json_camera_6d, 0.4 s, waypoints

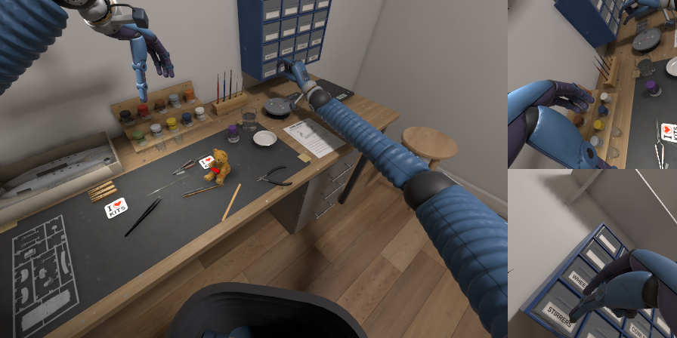R 110 -427 892, -59 -43 68, -14 -78 -61, 12, tips 16 21 145, 15 61 142, 6 35 79, -9 32 70. L -244 -214 517, 2 67 74, -14 73 -67, 116, tips 15 27 139, 23 -111 142, 6 -111 142, -10 -112 137. Camera 527, -2 -67 -74
{"right": {"position": [0.110, -0.427, 0.892], "rotation": [-0.793, 0.461, -0.398, -0.145, -0.777, -0.612], "gripper": 0.012, "thumb": [0.016, 0.021, 0.145], "index": [0.015, 0.061, 0.142], "middle": [0.006, 0.035, 0.079], "ring": [-0.009, 0.032, 0.070]}, "left": {"position": [-0.244, -0.214, 0.517], "rotation": [0.990, 0.089, -0.108, -0.138, 0.734, -0.665], "gripper": 0.116, "thumb": [0.015, 0.027, 0.139], "index": [0.023, -0.111, 0.142], "middle": [0.006, -0.111, 0.142], "ring": [-0.010, -0.112, 0.137]}}

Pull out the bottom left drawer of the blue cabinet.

{"right": {"position": [0.087, -0.447, 0.921], "rotation": [-0.793, 0.461, -0.398, -0.145, -0.777, -0.612], "gripper": 0.010, "thumb": [0.015, 0.022, 0.144], "index": [0.015, 0.061, 0.142], "middle": [0.006, 0.034, 0.081], "ring": [-0.009, 0.032, 0.070]}, "left": {"position": [-0.244, -0.214, 0.517], "rotation": [0.990, 0.090, -0.107, -0.138, 0.735, -0.664], "gripper": 0.116, "thumb": [0.015, 0.027, 0.139], "index": [0.023, -0.111, 0.142], "middle": [0.006, -0.111, 0.142], "ring": [-0.010, -0.112, 0.137]}}
